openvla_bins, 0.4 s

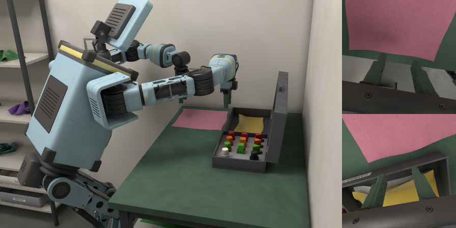R 276 -52 1721, 4 92 38, 37 -37 85, 46. L 61 -77 1809, 5 92 38, -36 38 -85, 45. Base. Camera 718, -5 -93 -37

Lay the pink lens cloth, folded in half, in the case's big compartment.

128 128 128 128 128 128 106 128 128 128 128 128 128 105 125 124 142
